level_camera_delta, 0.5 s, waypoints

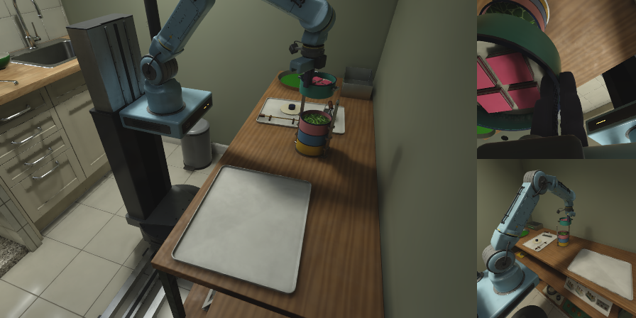R 224 351 855, 2 100 2, -76 3 -64, 3. Camera 659, 0 61 79, 100 0 0

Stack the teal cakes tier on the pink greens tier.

R527499527500500499497
